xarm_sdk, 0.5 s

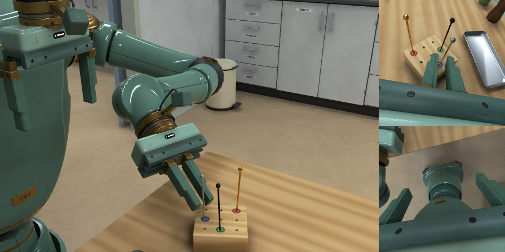R 407 -66 209, 0 0 -100, 0 -100 0, 110. L 585 28 63, 79 -29 -54, -35 -94 0, 14. Camera 876 -425 430, -51 75 -41, 83 55 -2
right.set_servo_cartesian([406.6, -66.3, 209.3, 180.0, 0.1, 0.0])
right.set_gripper_position(850)
left.set_servo_cartesian([585.4, 28.1, 63.0, -179.5, -57.6, -20.8])
left.set_gripper_position(108)

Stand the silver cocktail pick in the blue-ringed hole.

right.set_servo_cartesian([406.5, -66.4, 209.5, 180.0, 0.1, 0.0])
left.set_servo_cartesian([555.5, 40.1, 100.0, -179.5, -57.7, -20.8])
left.set_gripper_position(255)
